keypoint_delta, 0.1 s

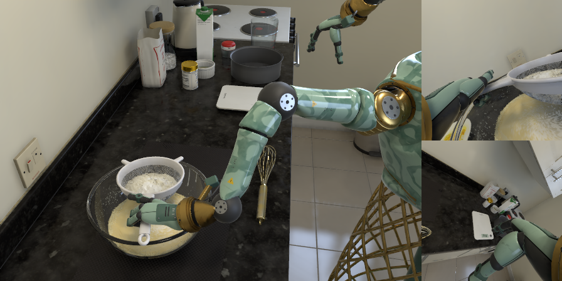R 293 408 957, 0 100 0, -57 0 82, 81, tips 13 -10 103, 18 89 104, 3 90 105. L -145 601 550, -47 83 31, 88 44 17, 0, tips 53 -81 67, 19 -42 61, 4 -43 62. Camera 699, -1 58 82, 100 1 0

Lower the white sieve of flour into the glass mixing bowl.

R500500500 L499507500502502497502502497t499500500i500499499m500500500
